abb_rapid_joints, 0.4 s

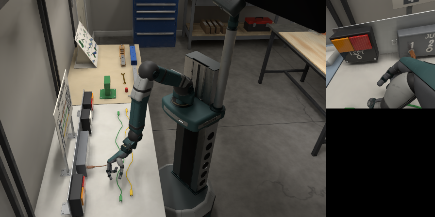R joints -8 48 123 -38 75, 594 111 70, 39 64 -66, 68 -68 -26, 19, tips 15 23 124, 15 70 126, 7 43 74. Torso joints 688. Base. Camera 1075 1021 1256, -52 -61 -59, -78 63 4
MoveAbsJ [-7.9,48.0,123.0,-38.2,74.8], vmax, fine, tool0;
g_MoveTo 19.1;
Set_thumb [15.4,22.7,123.9];
Set_index [15.1,70.4,125.6];
Set_middle [6.6,43.4,74.0];
Set_torso [687.7];
Set_base [0.0,0.0,0.0];

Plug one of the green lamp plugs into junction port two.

MoveAbsJ [-12.1,51.2,119.3,-39.5,60.4], vmax, fine, tool0;
g_MoveTo 19.3;
Set_thumb [15.5,22.6,123.9];
Set_index [15.5,70.9,125.6];
Set_middle [6.6,43.3,74.0];
Set_base [0.1,0.0,0.0];
